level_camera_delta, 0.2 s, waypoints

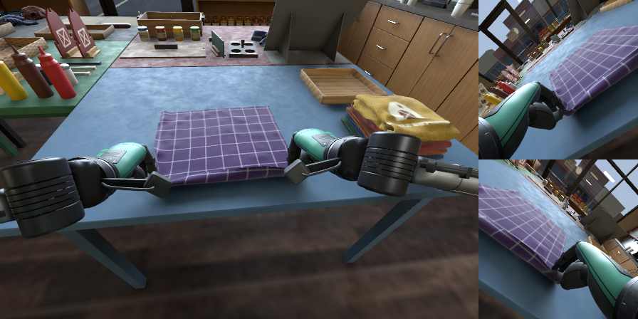R 134 330 310, -5 96 26, -21 -26 94, 0, tips 14 43 122, 21 53 126, 4 53 125, -13 47 122, -28 49 110. L -181 337 267, 0 97 25, 6 25 -97, 0, tips 15 -46 121, 22 -56 125, 4 -53 123, -12 -52 122, -28 -53 109. Base. Head -6 30. Camera 375, 2 71 70, 100 -3 0

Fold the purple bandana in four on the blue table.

R501501499500500500501t502511495i500490496m501496498 L500500498499501500501t502491496i499508497m500501500l500500500 B500500500
